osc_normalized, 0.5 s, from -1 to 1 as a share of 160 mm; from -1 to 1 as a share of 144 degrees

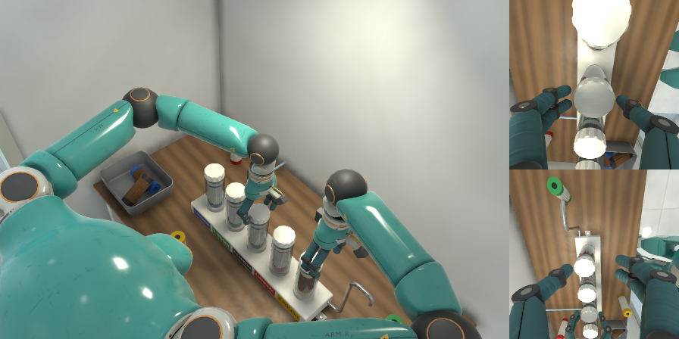R 372 -259 302, 0 0 -100, -98 20 0, 61, tips 0 -40 146, 12 39 147, -12 38 147. L 449 -28 201, 1 1 -100, -98 18 -1, 65, tips 0 41 145, 12 -41 147, -12 -41 147. Base. Camera -143 -412 1128, 56 38 -73, 60 -80 4

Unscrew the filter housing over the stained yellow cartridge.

[0.000, 0.000, 0.000, 0.000, 0.000, 0.000, 0.02, 0.000, 0.000, 0.000, 0.000, 0.000, 0.000, 0.000, 0.000, 0.000, 0.000, 0.000, 0.000, -0.004, -0.004, 0.402, -0.04, 0.000, 0.000, 0.000, 0.000, 0.000, 0.000, 0.000, 0.000, 0.000, 0.000, 0.000, 0.000]
